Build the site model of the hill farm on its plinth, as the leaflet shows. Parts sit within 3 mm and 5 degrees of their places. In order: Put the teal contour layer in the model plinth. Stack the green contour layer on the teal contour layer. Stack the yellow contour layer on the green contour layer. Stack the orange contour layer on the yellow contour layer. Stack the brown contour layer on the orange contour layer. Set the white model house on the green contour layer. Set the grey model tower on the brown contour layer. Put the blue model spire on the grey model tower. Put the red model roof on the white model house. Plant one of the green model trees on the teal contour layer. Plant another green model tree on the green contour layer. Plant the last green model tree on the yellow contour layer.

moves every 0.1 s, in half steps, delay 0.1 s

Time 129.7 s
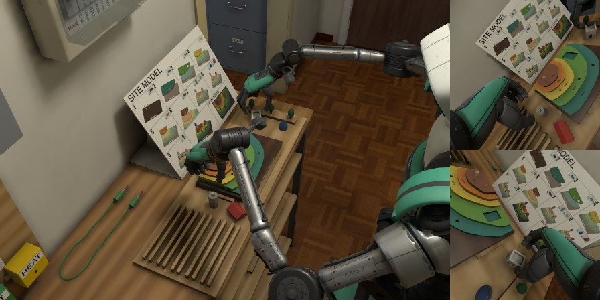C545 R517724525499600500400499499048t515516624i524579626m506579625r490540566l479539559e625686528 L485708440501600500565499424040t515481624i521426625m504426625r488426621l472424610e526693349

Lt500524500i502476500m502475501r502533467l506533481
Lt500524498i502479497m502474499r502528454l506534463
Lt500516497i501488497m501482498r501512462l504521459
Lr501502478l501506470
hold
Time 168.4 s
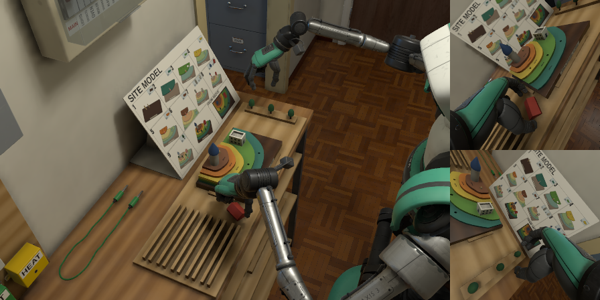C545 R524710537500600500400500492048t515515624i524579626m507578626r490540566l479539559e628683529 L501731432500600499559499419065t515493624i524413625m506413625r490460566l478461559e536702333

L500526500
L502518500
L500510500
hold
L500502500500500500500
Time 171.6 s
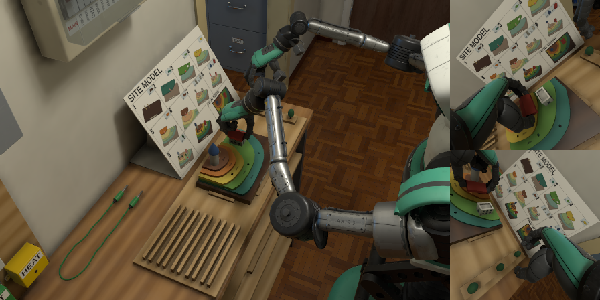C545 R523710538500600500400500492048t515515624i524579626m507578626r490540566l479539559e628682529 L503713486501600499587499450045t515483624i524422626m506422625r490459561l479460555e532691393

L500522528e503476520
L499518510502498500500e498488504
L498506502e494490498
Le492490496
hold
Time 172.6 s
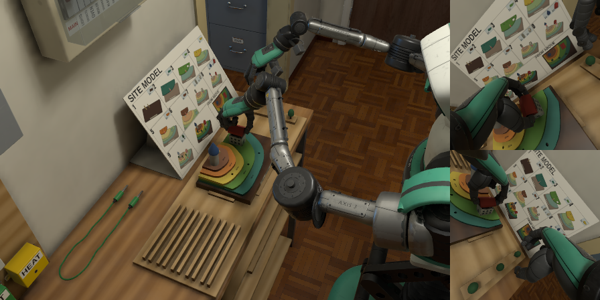C545 R523710538500600500400500492048t515515624i524579626m507578626r490540566l479539559e628682529 L503718494500600500590500456045t515483624i524422626m506422625r490459561l479460555e533683399

L500508500e496492500
L500506500
L500506500
L500508500
L500508500
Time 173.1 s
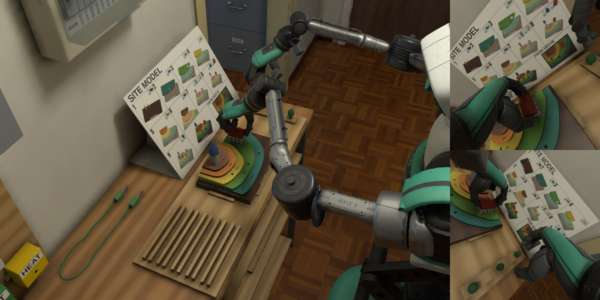C545 R523710537500600500400500492048t515515624i524579626m507578626r490540566l479539559e628682529 L503721495499600500590500456045t515483624i524422626m506422625r490459561l479460555e532681399

L500506500
hold
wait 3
Rt500505500i500494500m500495500 Lt500498500i500501500m500501500
Lt501500500i500501500m500501500
Rt500505500m500495500 Lt500501500i500499500m500499500
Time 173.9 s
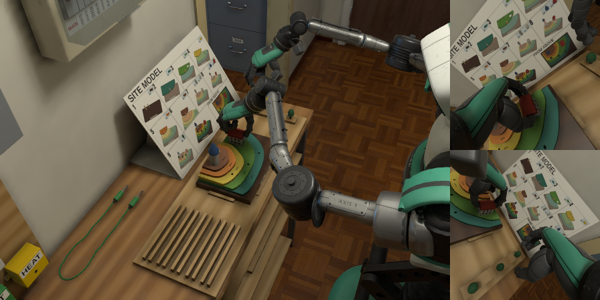C545 R523710537500600500400500492047t515516624i524578626m507577626r490540566l479539559e628682529 L503722495500600500590500456045t515483624i524422626m506422625r490459561l479460555e533682399

Rt500503499i500498499m500498499 Lt500502500i500498500m500498500
Rt500504499i500497499m500498499r500500497l500501498 Lt500502500i500497500m500497500
Rt500499500i500499500m500499500r500499500l500501500 Lt500503500i500496500m500497500
Rt500499501i500501501m500500501r500500501l500500501 Lt500508500i500492500m500492500r500500502l500500502
Rt500499501 Lt500508500l500501502
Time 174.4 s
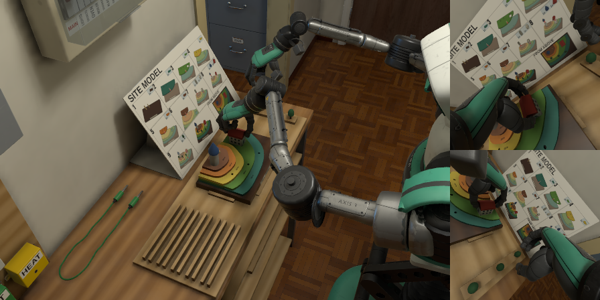C545 R523710537500600500400500492036t515521624i524572626m507572625r490540566l479539559e628682529 L503722495500600500590500456055t515487624i524417626m506418625r490459561l479460556e533682399

Ri500501500 Lm500495500r500500502l500501503
Lr500500502
Lr500500502
Lr500500502l501500501
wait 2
L500484498l500500501
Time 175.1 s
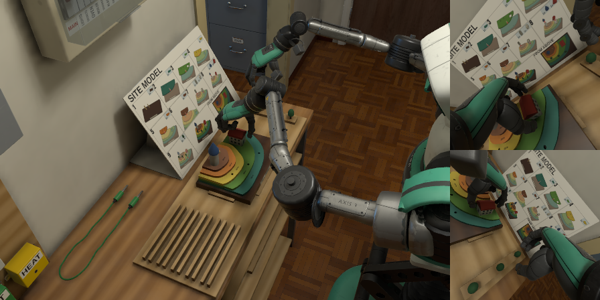C545 R523710537500600500400500492037t515521625i524573626m507572626r490540566l479539560e628682529 L503722495500600500590500456065t515493624i524413626m506413625r490459565l479461559e533682399

L500454498
L500426498
L502408498e490446505
L499412482502502504500e477446483
L491432451505502510500e463472444
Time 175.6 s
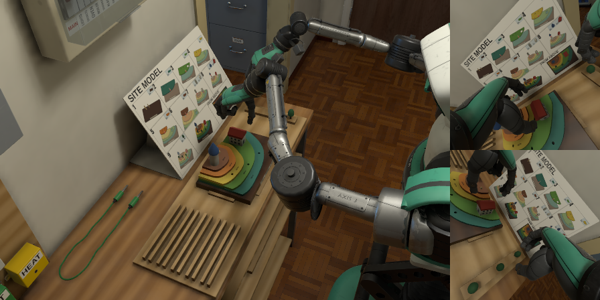C545 R523710538500600500400500492037t515521625i524573626m507572626r490540566l479539560e628682529 L503705494499600500590501456066t515493624i524413626m506413625r490459566l478461560e531675399

L484462423509504515500e457508412
L481492407511506519500e462534392
L481512399513506521500
L481520399513506521500
L481522399513506521500
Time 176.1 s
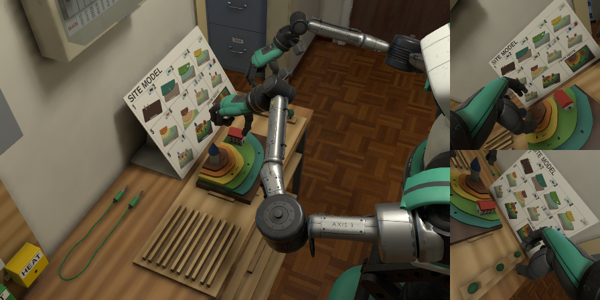C545 R523710537500600500400500492037t515521625i524573626m507572626r490540566l479539560e628682529 L498700472483598510586520453066t515493624i524413626m506413625r490459566l478461560e522677376

L481520399513506521500
R490506503 L481520399511506521500e513512369
R473522513 L481520399511508521500e525502369
R463536518502498500500 L481520399511508521500e537500370
R459542518 L481520401513506521500e549494374
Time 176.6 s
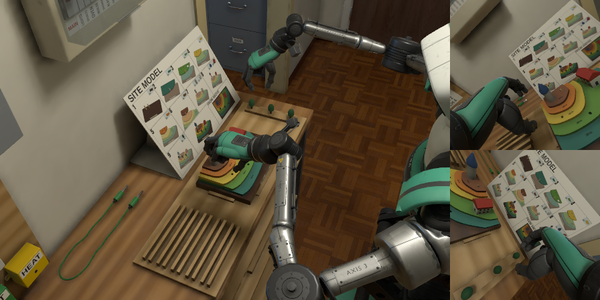C545 R520713539500600500400500492037t515521625i524573626m507572626r490540566l479539560e625683529 L493705446465591523577542452066t515493624i524413626m506413625r490459566l478461560e524682340

R469538514502500502500 L483518407513506521500e556486387
R486530507 L485518415511506519500e557476405
R498522502 L491522435507504512500e546482432
L496528466504502506500
R500502502 L497524490
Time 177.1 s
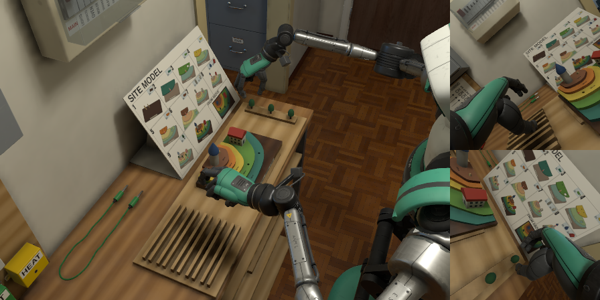C545 R514721542499600501400499492037t515521625i524573626m507572626r490540566l479539560e619686526 L489710425453581534567558453066t515493624i524413626m506413625r490459566l478461560e538679313

L498512500
R500500500 L500502500
hold
hold
L500500500
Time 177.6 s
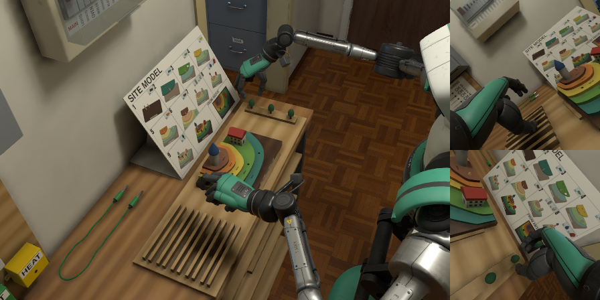C545 R514721542499600501400499492037t515521625i524573626m507572626r490540566l479539560e619686526 L489713424452581534566558453066t515493624i524413626m506413625r490459566l478461560e539679312

hold
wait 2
R500514502
R500528502498500498500e498502498
R500534500
R500530502
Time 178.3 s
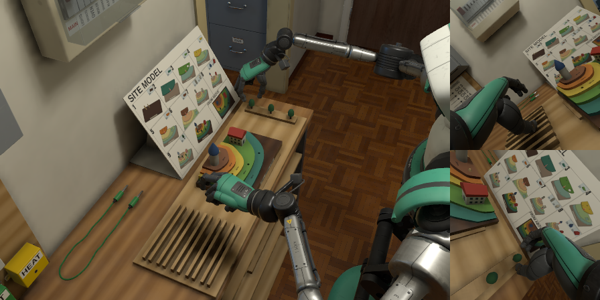C545 R514725542500600500400500492037t515521625i524573626m507572626r490540566l479539560e619687526 L489713424452581534566558453066t515493624i524413626m506413625r490459566l478461560e539679312

R500526500
R500518500
hold
R500502500
hold
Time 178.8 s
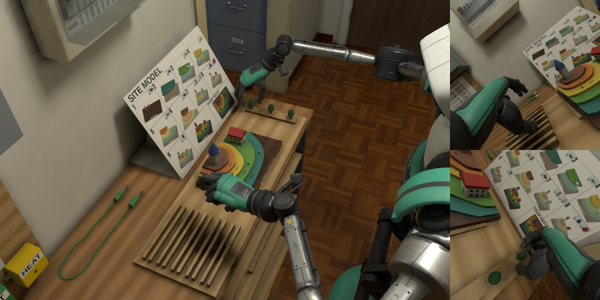C545 R514730542500600500400500492037t515521625i524573626m507572626r490540566l479539560e619688525 L489713424453581534566558453066t515493624i524413626m506413625r490459566l478461560e539679312

hold
Rt500506500i500494500m500493500
Rt500512500i500488500m500488500
Rt500510500i500490500m500491500
Rt500506499i499497499m500497499r500500498l500500499
Rt500501500i500497500m500497500r500500499
Ri500498500m500498500
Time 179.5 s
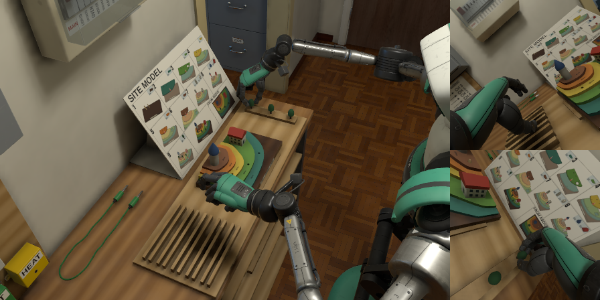C545 R514730542500600500400500492017t515531624i524563625m507563625r490540566l479539560e619688525 L489713424453581534566558453066t515493624i524413626m506413625r490459566l478461560e539679312

Rt500504499i500496499m500497499r500500499l500500499
Rr500500497l500500498
Rt501506499m500497499l501500497
Ri500497500r500500497
R502494500r500501498l500501498
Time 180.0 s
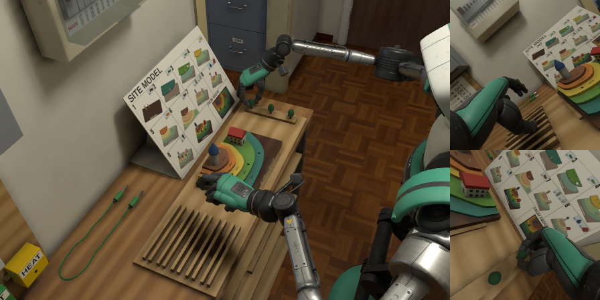C545 R514730542500600500400500492014t515532624i524561625m507560625r490540563l479539557e619688525 L489713424453581534566558453066t515493624i524413626m506413625r490459566l478461560e539679312

R502484500i499497500
R501474490500498500500
R502470472500494500500
R503470448500488500500
R504472424500480500500
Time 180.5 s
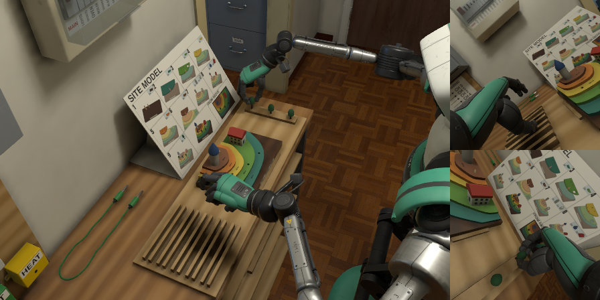C545 R514724536500600500401500487014t515532625i524561626m507560625r490541561l478540555e620687526 L489713424453581534566558453066t515493624i524413626m506413625r490459566l478461560e539679312

R503474408500476500500
R503474402500476500500
R503476402498476500500
R503476402498476500500e492496498
R505474402498474500500
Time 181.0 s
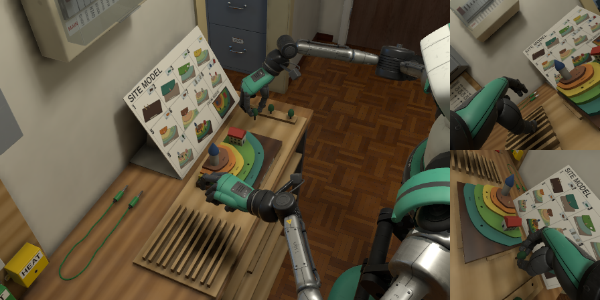C545 R516718513500600500405500468014t515532625i524561626m507560625r490541561l478540555e620688526 L489713424452581534566558453066t515493624i524413626m506413625r490459566l478461560e539679312

R505472404500474500500
R503478404500476500500
R503480406498476500500
R504498422498480500500
R503524450500488500500
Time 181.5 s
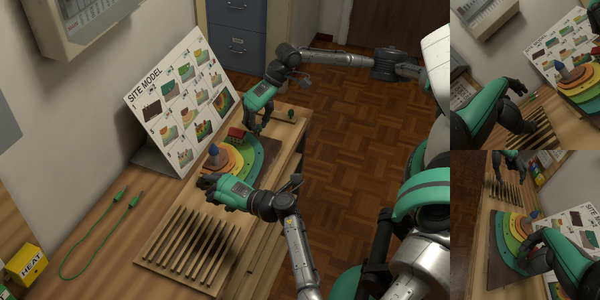C545 R517713488499600500415499447014t515532625i524561626m507560625r490541561l478540555e615688524 L489713424453581534566558453066t515493624i524413626m506413625r490459566l478461560e539679312

R501540474500494500500
R500538492
R500528500t499505499m500499500
hold
hold
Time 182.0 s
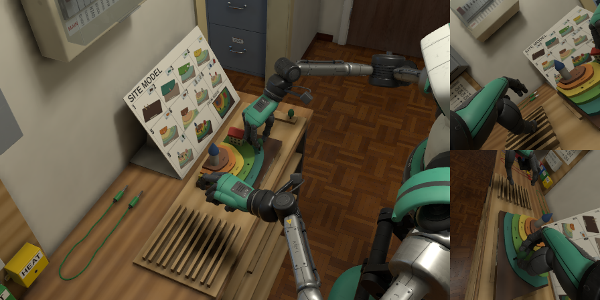C545 R517721483499600500417500444014t515532625i524561626m507560626r490541561l478540555e614692522 L489713424453581534566558453066t515493624i524413626m506413625r490459566l478461560e539679312

R502500500
Rt501504499
R500500500t501503499
Ri500498499
Rr500500501l501500501
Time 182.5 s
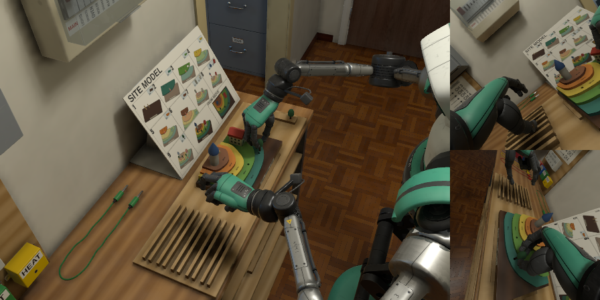C545 R517721483499600500417500444014t514532625i524561626m507560626r490541561l478540555e614692522 L489713424452581534566558453066t515493624i524413626m506413625r490459566l478461560e539679312

Rt501505499
hold
Rm499498499r499500499l500500499
R500502500498500502500i499497500
R500506502496500506500
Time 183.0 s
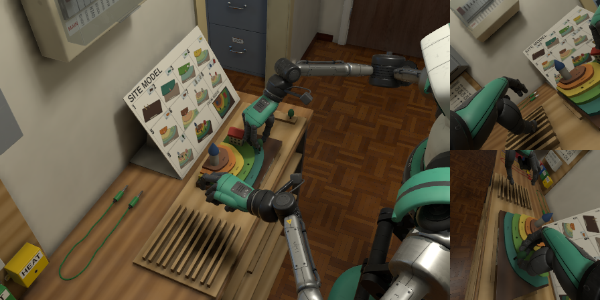C545 R517721483499600500417499444014t515532625i524562626m506560626r490541562l479540556e614692522 L489713424453581534566558453066t515493624i524413626m506413625r490459566l478461560e539679312

R502508504496500506500
R502508502498500504500
R500508500
R500508500
R500508500
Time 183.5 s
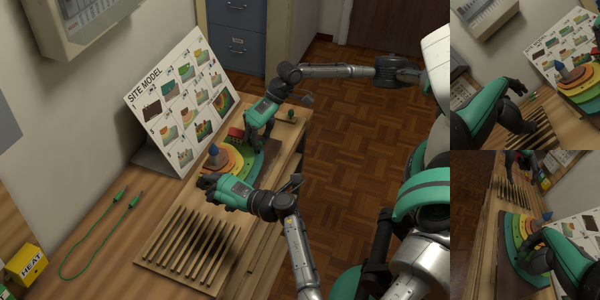C545 R517723483496600498418495444014t515532625i524562626m506560626r490541561l478540555e616693522 L489713424453581534566558453066t515493624i524413626m506413625r490459566l478461560e539679312

R500508500t500504499i500497499
R500508500
hold
hold
Ri499497499
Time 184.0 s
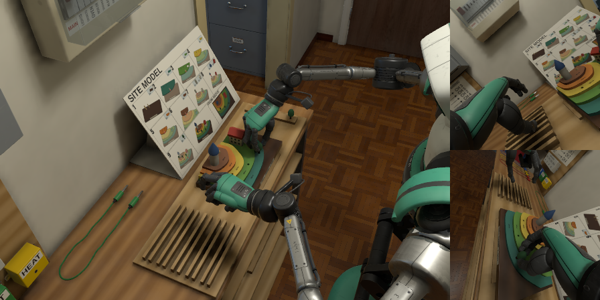C545 R517725483496600498418495444014t515532625i524561626m506560626r490541561l478540555e617694522 L489713424453581534566558453066t515493624i524413626m506413625r490459566l478461560e539679312

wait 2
R500502500t500502500i500498500m500499500
Rt500501500i501500500m500500501
Rt500499500i500501500m500501500
R502496500t500498500i500502500m500502500
R502474506500502500500t500497500i499503500m500503500
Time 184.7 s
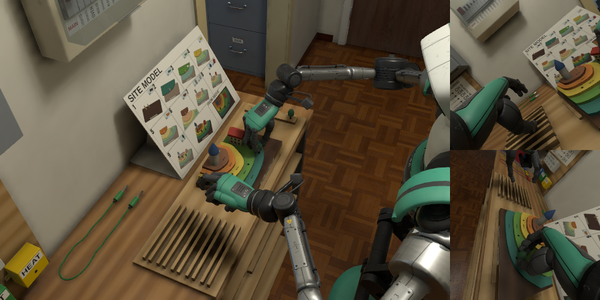C545 R517725483496600498418495444016t514531625i524562626m506561626r490541561l478540555e617694522 L489713424453581534566558453066t515493624i524413626m506413625r490459566l478461560e539679312

R503452516500504500500t500497500i500503500m500503500
R511458547500514500500t500493499i500508499m500508499r500500502l500500502
R522480577500522498500t501492499i500509499m500510499r500499503l500499502e539476524
R525494593500526498500i500507500l501499503
R525498595500528498500i500503500r500500502l501499502
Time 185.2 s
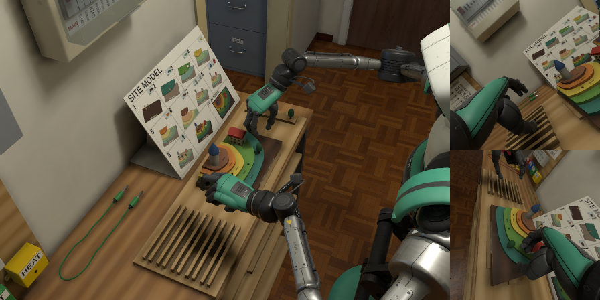C545 R521718498496600498410496456035t515522624i524572625m506572625r490540563l478539557e623689526 L489713424453581534566558453066t515493624i524413626m506413625r490459566l478461560e539679312

R525498595502530496500r500500502
R525500595502528496500r500500502l500500501
R525500595502528498500l500500501
R525502593500528498500
R521502585500526498500
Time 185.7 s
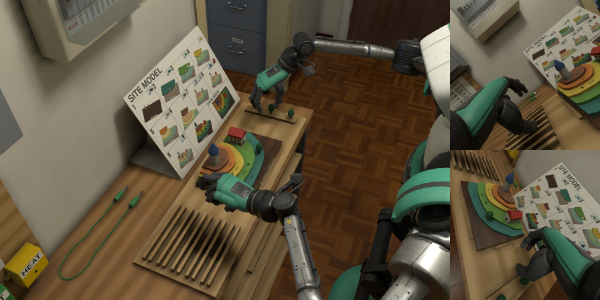C545 R526718521498600500402498479037t515521624i524573625m506573625r490540566l478539559e632686529 L489713424453581534566558453066t515493624i524413626m506413625r490459566l478461560e539679312

R518506571502520498500
R512514545502514498500
R505520520
R502516506
hold
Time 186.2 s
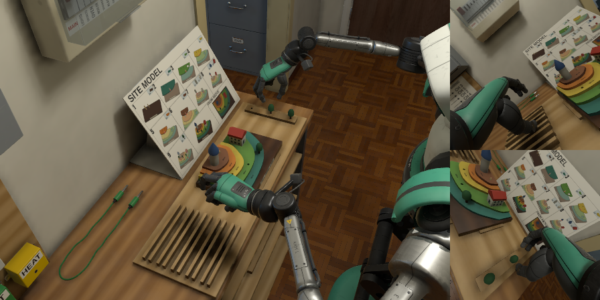C545 R530721535499600500400499492037t515521624i524573625m506573625r490540566l478539559e636684530 L489713424453581534566558453066t515493624i524413626m506413625r490459566l478461560e539679312

hold
hold
hold
R502514498
R502530496
R502536496
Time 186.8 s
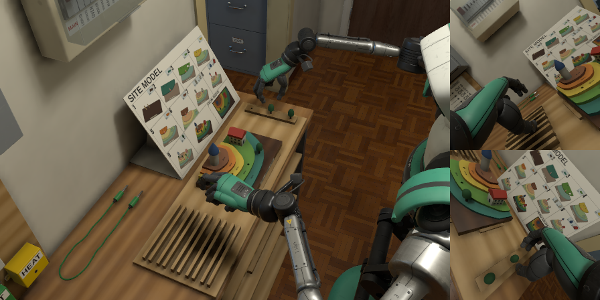C545 R530723535499600500400499492037t515521624i524573625m506573625r490540566l478539559e637685530 L489713424452581534566558453066t515493624i524413626m506413625r490459566l478461560e539679312

R500532498
R500524498
R500518498
R502510500
hold
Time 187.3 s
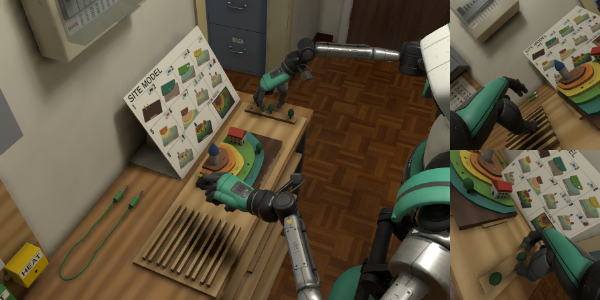C545 R530730534499600500400499492037t515521624i524573625m506573625r490540566l478539559e637687529 L489713424453581534566558453066t515493624i524413626m506413625r490459566l478461560e539679312

hold
hold
Rt500504500i500494500m500495500
Rt500510500i500489500m500489500
Rt500511500i500488500m500488500
Rt500510501i500494500m500495500
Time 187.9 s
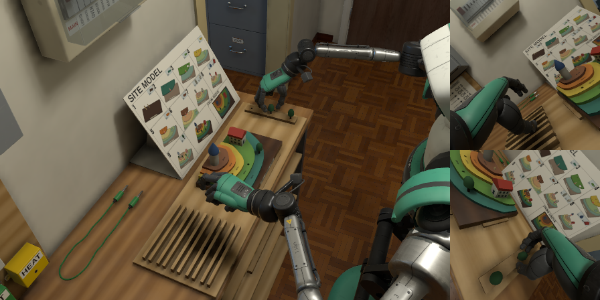C545 R530731534499600500400499492020t515528624i524563626m506564625r490540566l478539559e638687529 L489713424453581534566558453066t515493624i524413626m506413625r490459566l478461560e539679312

Rt500502501i500496500m500496500
Rt500498500i500499500m500499500
Rt500501499i499497499m500497499r500500499l500500499
Rt500503498r500500497l501501498
Rt500505499i499496499m500496499l501500497
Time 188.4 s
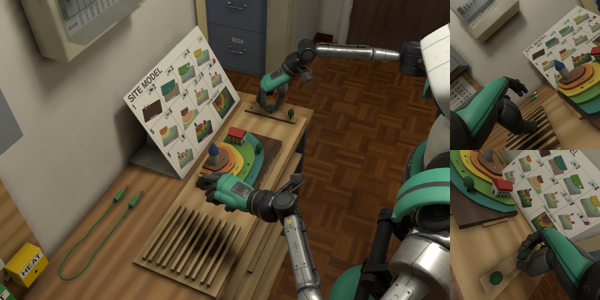C545 R530731534499600501400499492015t515530624i524560625m506561625r490540565l478539559e638687529 L489713424453581534566558453066t515493624i524413626m506413625r490459566l478461560e539679312

Rr500500497l501500497
R500494500r500501498l500501498
R500482500i500498500m500498499r500501498
R500466498l500501499e500486504
R500452498e498480506
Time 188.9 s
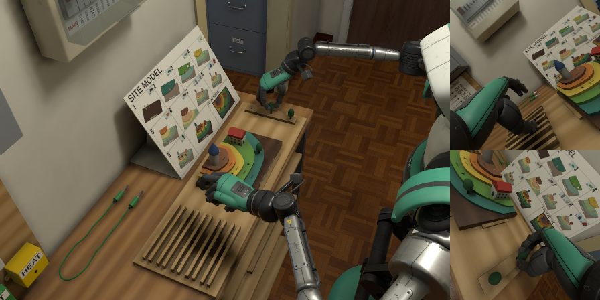C545 R530728534499600501400499492014t515530624i524559625m506560625r490541561l479540556e638687529 L489713424453581534566558453066t515493624i524413626m506413625r490459566l478461560e539679312

R493448482500494500500
R485452453500484500500
R474462428500474500500
R469474410500468500500
R465484402500466498500
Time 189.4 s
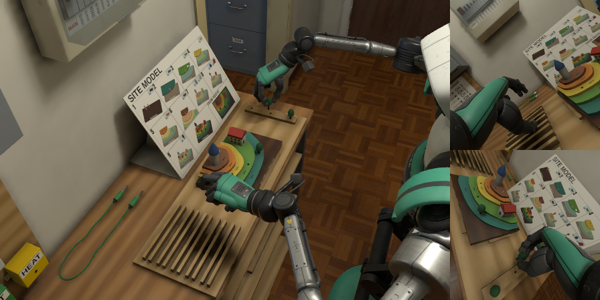C545 R526716523499600501402499478014t515530624i524559626m506560625r490541561l478540555e633684530 L489713424452581534566558453066t515493624i524413626m506413625r490459566l478461560e539679312

R465484400500466500500
R465484402500466500500
R467484402500464500500
R467484400498464500500e435500478
R465484400498466500500
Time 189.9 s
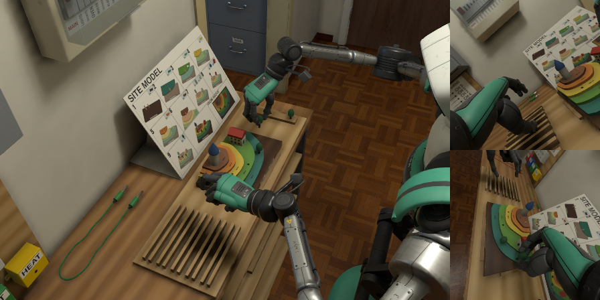C545 R517712496499600501415500448014t515530624i524559626m506560625r490541561l478540555e617688525 L489713424452581534566558453066t515493624i524413626m506413625r490459566l478461560e539679312

R465486402500466500500
R467488404500466502500
R472502420498472502500
R483526447498482500500
R492542471500490500500
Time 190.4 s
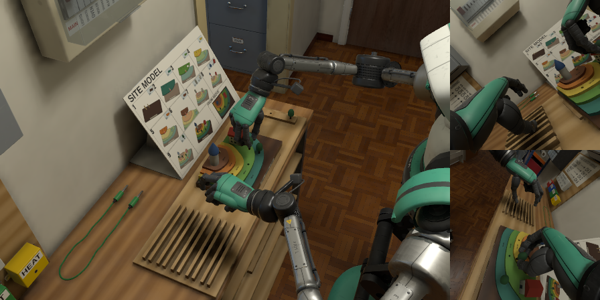C545 R509711472499600500433500426014t515530624i524559626m506560625r490541561l478540555e600688516 L489713424452581534566558453066t515493624i524413626m506413625r490459566l478461560e539679312

R497542490
R500528498
R502512500
hold
R500500500
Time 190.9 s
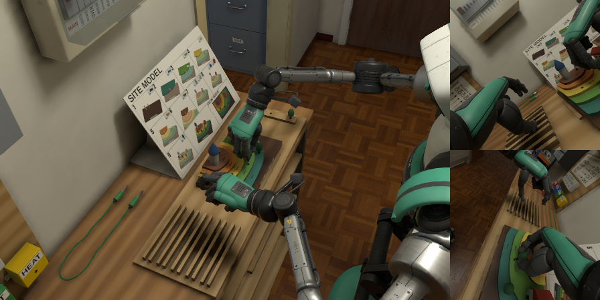C545 R508719469499600500435500424014t515530624i524559626m506560625r490541561l478540555e599691514 L489713424453581534566558453066t515493624i524413626m506413625r490459566l478461560e539679312

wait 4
R500504502498500500500
R500508502
R502510502498500498500
R502508500498500498500
R500506500498500500500
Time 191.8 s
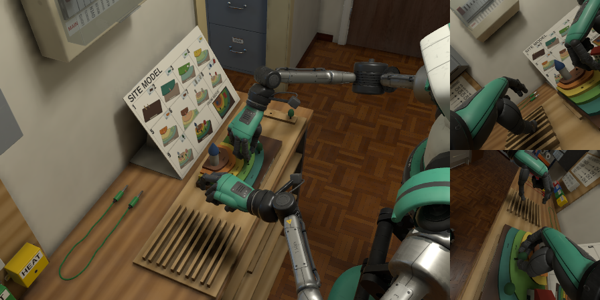C545 R508721470500600499435499424014t515530624i524559626m506560625r490541561l478540555e599692513 L489713424453581534566558453066t515493624i524413626m506413625r490459566l478461560e539679312

R500506500
R500506500
R500506500
R500506500
R502508500
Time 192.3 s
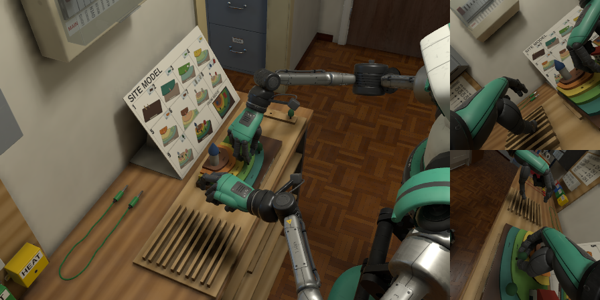C545 R508722469500600498435499424014t515530624i524559626m506560625r490541561l478540555e600693513 L489713424453581534566558453066t515493624i524413626m506413625r490459566l478461560e539679312

hold
R500502500
hold
hold
hold
